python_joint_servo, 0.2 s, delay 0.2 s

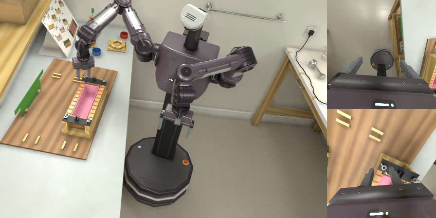R joints 58 140 -71 126 -73 17 44, 151 -534 137, 0 0 -100, -63 78 0, 45. L joints 143 6 -127 79 -74 57 153, 509 53 328, 0 0 -100, 0 -100 0, 110. Torso joints 731. Base. Camera 1394 86 1280, -72 -8 -69, -27 95 17
right.servo_j([1.012, 2.450, -1.247, 2.205, -1.270, 0.302, 0.766])
right.gripper.move(0.045)
left.servo_j([2.498, 0.097, -2.223, 1.382, -1.295, 0.995, 2.679])
left.gripper.move(0.110)
torso.move(0.731)
base.move(0.000, 0.000, 0.000)

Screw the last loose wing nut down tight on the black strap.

right.servo_j([0.902, 2.362, -1.177, 2.113, -1.232, 0.330, 0.797])
left.servo_j([2.497, 0.097, -2.222, 1.384, -1.294, 0.993, 2.681])
